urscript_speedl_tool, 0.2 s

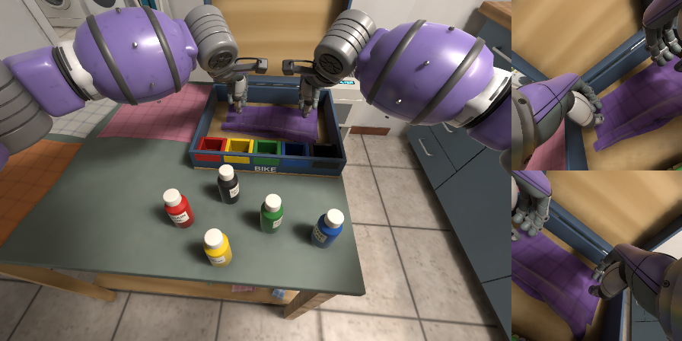R 123 337 462, 0 100 2, 3 -2 100, 14, tips 15 32 124, 21 61 125, 4 61 125, -13 61 121. L -41 337 476, 0 100 2, -14 2 -99, 12, tips 15 -34 124, 21 -61 125, 4 -61 125, -13 -61 122. Base. Head 5 52. Camera 393, 0 79 62, 100 0 0

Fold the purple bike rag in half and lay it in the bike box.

speedl(in_tool([0.001, -0.039, -0.133, 0.00, 0.00, 0.00]), a=5) # right
rq_move(223) # right
set_thumb([0.000, 0.000, 0.000]) # right
set_index([0.000, 0.000, 0.000]) # right
set_middle([0.000, 0.000, 0.000]) # right
set_ring([0.000, 0.000, 0.000]) # right
speedl(in_tool([0.005, 0.039, -0.133, 0.00, 0.00, 0.00]), a=5) # left
rq_move(221) # left
set_thumb([0.000, 0.000, 0.000]) # left
set_index([0.000, 0.000, 0.000]) # left
set_middle([0.000, 0.000, 0.000]) # left
set_ring([0.000, 0.000, 0.000]) # left
set_base([0.000, 0.000, 0.00])
set_head([0.00, 0.00])
